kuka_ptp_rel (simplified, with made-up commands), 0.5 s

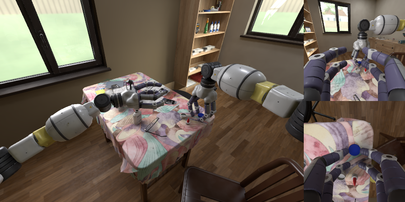R joints 88 13 -91 45 -89 88 -11, 940 -205 26, -1 2 -100, -72 -69 -1, 39, tips 29 -32 234, 29 33 234, -29 27 234, -29 -28 234. L joints 50 39 -51 96 -61 23 -147, 871 68 227, 47 -88 0, -88 -47 0, 56, tips 29 41 235, 29 -41 235, -29 -41 235, -29 41 235. Torso joints 518. Camera 159 13 661, 81 12 -57, 15 -99 0

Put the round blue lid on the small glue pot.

R: PTP_REL {A1 -0.03, A2 6.10, A3 -0.04, A4 9.77, A5 -0.18, A6 -0.10, A7 0.88}
R: GRIP(37.1)
R: SET_thumb({thumb_x 0.0, thumb_y -1.1, thumb_z 0.5})
R: SET_index({index_x 0.0, index_y 1.1, index_z 0.7})
R: SET_middle({middle_x 0.0, middle_y 2.4, middle_z 0.1})
R: SET_ring({ring_x 0.0, ring_y -1.0, ring_z 0.7})
